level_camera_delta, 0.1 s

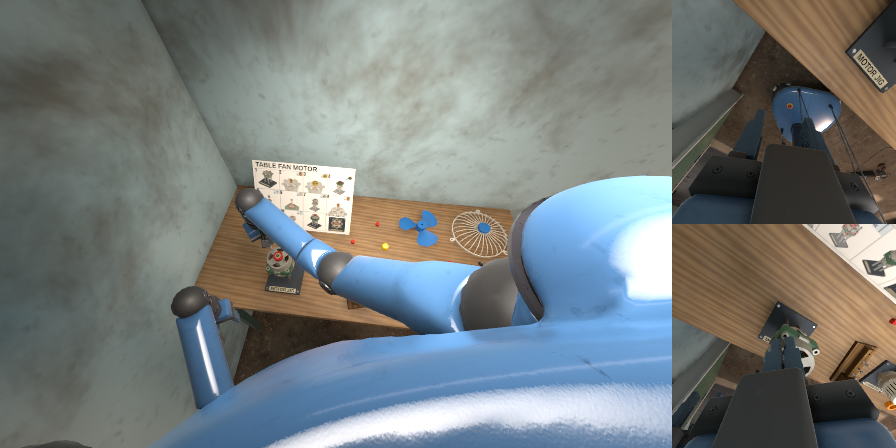R -239 754 408, -1 100 -1, 82 1 57, 8. L -342 808 153, 0 100 0, 93 0 37, 52. Base. Camera 1757, 0 84 54, 100 0 0

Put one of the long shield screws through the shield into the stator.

R500505500500500500492 L500500500 B500500500
